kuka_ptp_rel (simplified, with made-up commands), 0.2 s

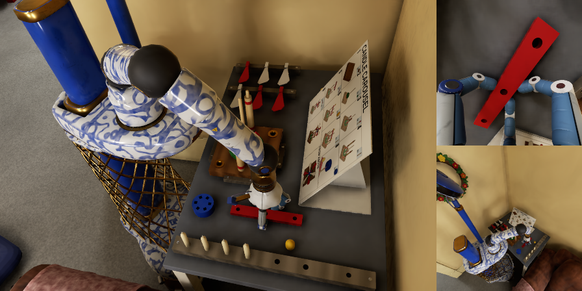R joints 29 57 28 108 -53 30 -70, 492 -47 778, 0 -1 -100, -29 96 0, 34, tips 0 -31 132, 19 12 131, -18 12 131. Torso joints 580. Base. Camera 758 -490 1694, -43 49 -75, 84 52 -14

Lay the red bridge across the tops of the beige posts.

PTP_REL {A1 0.42, A2 -0.81, A3 0.56, A4 0.43, A5 0.47, A6 0.48, A7 -0.35}
GRIP(18.7)
